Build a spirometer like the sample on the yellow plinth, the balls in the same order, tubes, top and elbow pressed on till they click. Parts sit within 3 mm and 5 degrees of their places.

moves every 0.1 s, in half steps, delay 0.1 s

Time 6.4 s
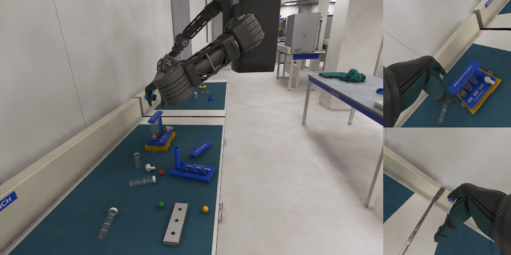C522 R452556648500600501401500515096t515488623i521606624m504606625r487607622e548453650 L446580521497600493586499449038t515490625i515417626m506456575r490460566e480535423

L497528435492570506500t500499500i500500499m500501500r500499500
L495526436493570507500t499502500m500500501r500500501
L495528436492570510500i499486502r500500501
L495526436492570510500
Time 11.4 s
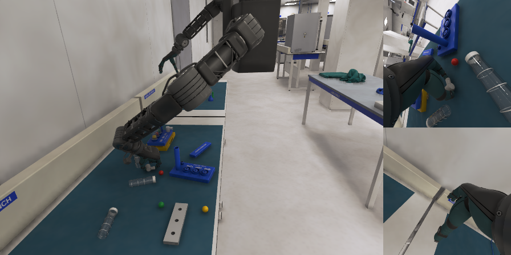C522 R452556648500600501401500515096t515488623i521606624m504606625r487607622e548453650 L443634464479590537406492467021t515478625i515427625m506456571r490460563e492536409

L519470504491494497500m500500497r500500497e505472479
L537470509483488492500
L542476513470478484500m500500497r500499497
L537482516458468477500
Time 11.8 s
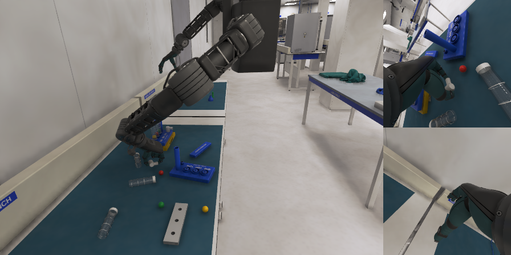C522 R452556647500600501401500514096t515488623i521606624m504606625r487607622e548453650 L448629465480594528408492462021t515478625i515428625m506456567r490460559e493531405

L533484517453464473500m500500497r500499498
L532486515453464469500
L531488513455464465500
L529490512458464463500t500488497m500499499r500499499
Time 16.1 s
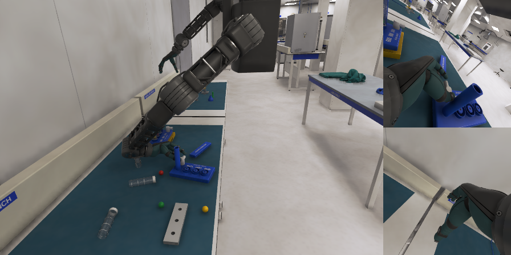C522 R452556648500600501401500515096t515488623i521606624m504606625r487607622e548453650 L478624469586542470469496405027t515482624i515423626m506456567r490459559e482545428

L500484500m500500502
L500492500m500500502r500500501
Lr500500501
hold
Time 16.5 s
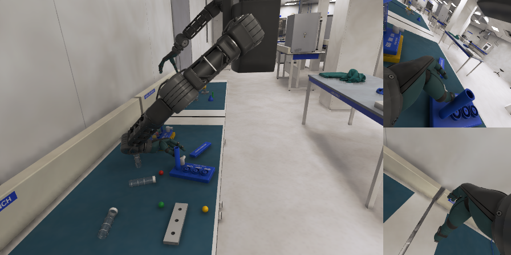C522 R452556648500600501401500515096t515488623i521606624m504606625r487607622e548453650 L477620469586542470469496405027t515482624i515424626m506457571r490459562e483542425

hold
L493496512e491496508
L487490523e487494516
L476482540501504504500m500500501r500500501
L472478545505510511500m500500502r500500502
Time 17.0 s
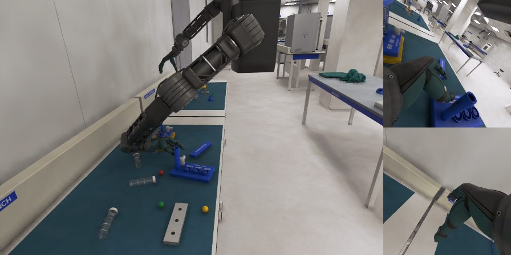C522 R452556648500600501401500515096t515488623i521606624m504606625r487607622e548453650 L476619471586542470469496405027t515482624i515424626m506457571r490459563e481542427

L478476536512524525500m500500502
L487478513518536538500r500500502
L497482492523542545500m500500501
L502486482527544544500e507454450
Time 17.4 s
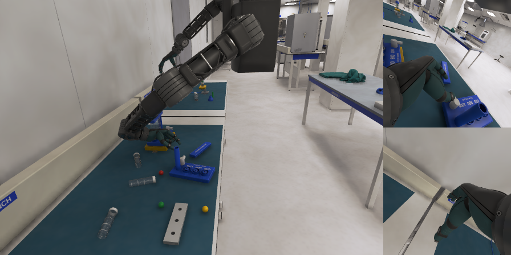C522 R452556648500600501401500515096t515488623i521606624m504606625r487607622e548453650 L471615478572558462455497411027t515482624i515424626m506457573r490459565e478537428

L508490476532544541500e515456444
L508492473536544539500
L509494470538544535500
L509494470540542531500
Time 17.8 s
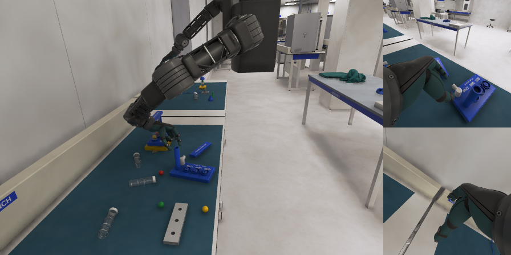C522 R451556648500600501401500515096t515488623i521606624m504606625r487607622e548453650 L471613473536585461430497429027t515482624i515424626m506457574r490459566e481529417

L509496470542542527500
L508498468543542524500
L506502469539538519500
L504506473533530514500
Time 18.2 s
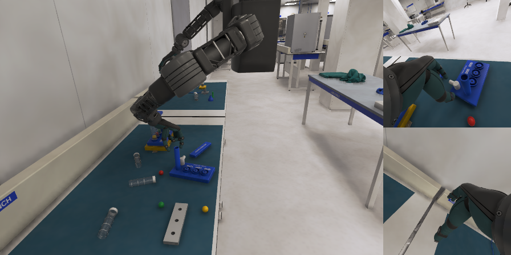C522 R452556648500600500401500515096t515488623i521606624m504606625r487607622e548453650 L471613468508598483411499454027t515482624i515424626m506457574r490459566e490524405

L502514484522520507500
L500520493509510503500
L500516500
L500506500
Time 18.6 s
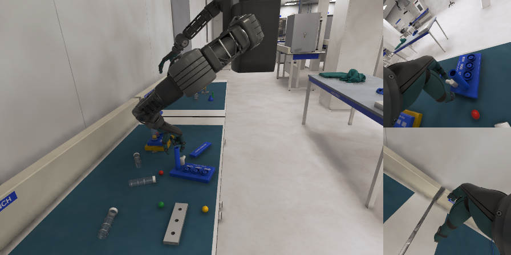C522 R452556648500600501401500515096t515488623i521606624m504606625r487607622e548453650 L471616464499600499405499468027t515482624i515424626m506457574r490459566e495524401

hold
hold
L500508500
L500518500502500499500
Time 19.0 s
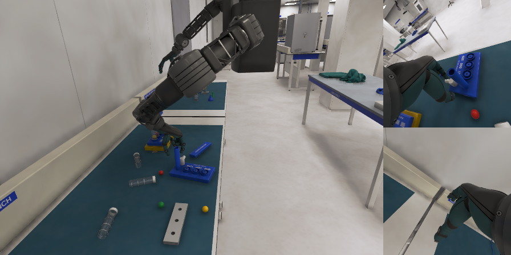C522 R452556648500600501401500515096t515488623i521606624m504606625r487607622e548453650 L471617464499600499405499468027t515482624i515424626m506457574r490459566e494524401

L502524499
L502522499502500499500
L500518500e493502507
L498516501
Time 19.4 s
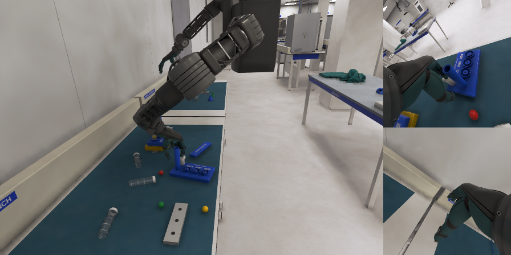C522 R452556648500600501401500515096t515488623i521606624m504606625r487607622e548453650 L472621464500600500405500469027t515482624i515424626m506457574r490459566e494526402

L500514500498500501500
L504514499498500501500
L506518498498500504500
L505524497497500507500i500499500
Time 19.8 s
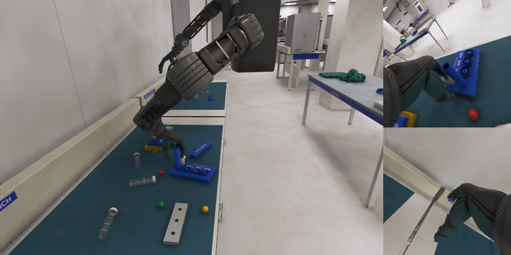C522 R451556647500600501401500515096t515488623i521606624m504606625r487607622e547453650 L472623464500600500405500469027t515482624i515425625m506457574r490459566e493526403

L507532496
L507536496497500507500
Li501498502
hold
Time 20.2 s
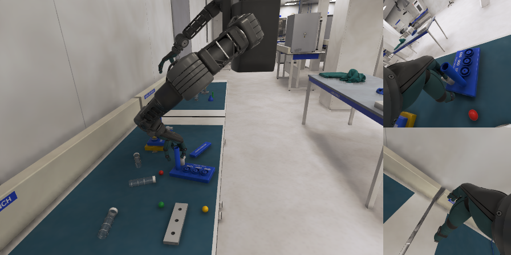C522 R451556647500600500401499515096t515488623i521606624m504606625r487607622e547453651 L472623465499600500405499469026t515482624i514425623m506457574r490459566e493526403

L504524495496500505500i501497503
L501514497498500504500
L499506498499500503500i501496503
L499498498500500500500
